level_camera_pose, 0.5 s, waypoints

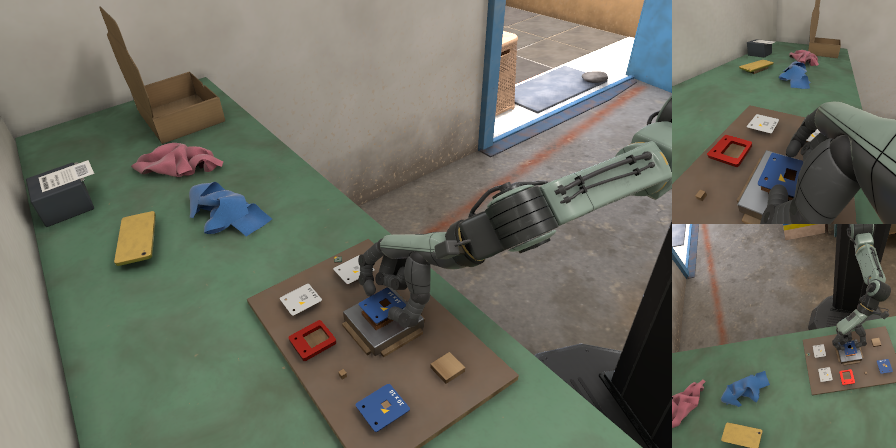R 2 602 539, -46 85 -27, -53 -2 85, 27, tips 23 25 129, 22 87 131, 8 54 76, -14 51 67. Camera 657, -7 62 78, 99 11 0
R501651385454585473447498585027t500500500i500500500m500500500r500500500

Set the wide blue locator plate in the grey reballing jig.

R501652385453584474448497585011t500506498i501492498m500499501
